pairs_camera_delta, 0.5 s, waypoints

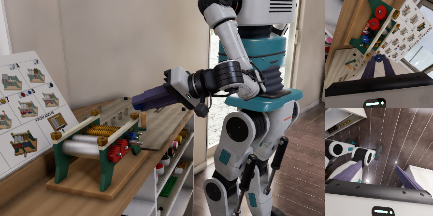R 500 74 1614, 11 99 -3, 71 -6 70, 128. L -60 -13 828, -83 24 51, -56 -45 -70, 27. Base. Camera 1175, -2 -95 -30

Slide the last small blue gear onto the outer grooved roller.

R: position x=+0 y=+0 z=+0 | L: position x=+48 y=+75 z=+6 rotation rx=+4.5 ry=-12.2 rz=+14.5 grip=-27 | base forward=+0 left=+0 turn_left=+0.0
